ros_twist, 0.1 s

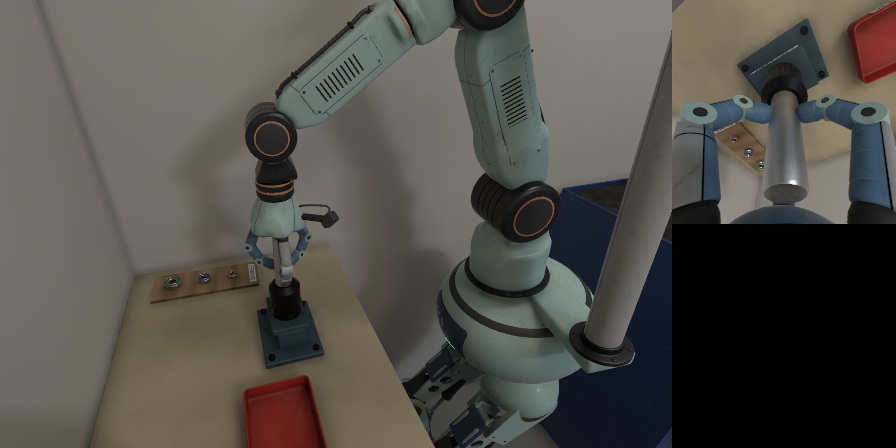R 417 35 162, 0 0 -100, 77 63 0, 24, tips 0 -20 132, 18 11 133, -17 9 132. Base. Camera 395 576 570, -12 -85 -51, -99 14 0

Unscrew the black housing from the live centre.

twist: {linear: {x: -0.005, y: 0.003, z: 0.001}, angular: {x: 0.02, y: 0.01, z: 2.23}}
gripper: {position: 0.009}
thumb: {thumb_x: 0.000, thumb_y: 0.000, thumb_z: 0.000}
index: {index_x: 0.000, index_y: 0.000, index_z: 0.000}
middle: {middle_x: 0.000, middle_y: 0.000, middle_z: 0.000}
cmd_vel: {linear: {x: 0.000, y: 0.000}, angular: {z: 0.00}}
